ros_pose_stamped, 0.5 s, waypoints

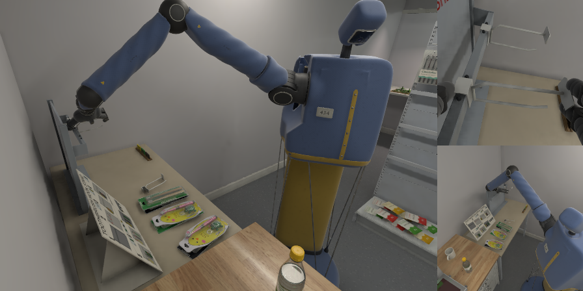R 341 -1145 1170, -55 -61 -57, -80 58 15, 136, tips 0 -80 178, 15 80 179, -15 76 179. Base. Camera 1246 -245 1582, -87 -23 -43, -26 96 2
pose: {position: {x: 0.3408, y: -1.1451, z: 1.1701}, orientation: {x: 0.434, y: -0.771, z: 0.150, w: 0.440}}
gripper: {position: 0.1357}
thumb: {thumb_x: 0.0000, thumb_y: -0.0802, thumb_z: 0.1776}
index: {index_x: 0.0152, index_y: 0.0797, index_z: 0.1787}
middle: {middle_x: -0.0152, middle_y: 0.0764, middle_z: 0.1786}
base: {forward: 0.0000, left: 0.0000, turn_left: 0.000}

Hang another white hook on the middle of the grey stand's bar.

pose: {position: {x: 0.3404, y: -1.1448, z: 1.1645}, orientation: {x: 0.435, y: -0.771, z: 0.150, w: 0.440}}
gripper: {position: 0.1361}
thumb: {thumb_x: 0.0000, thumb_y: -0.0814, thumb_z: 0.1775}
index: {index_x: 0.0152, index_y: 0.0809, index_z: 0.1786}
middle: {middle_x: -0.0152, middle_y: 0.0775, middle_z: 0.1786}
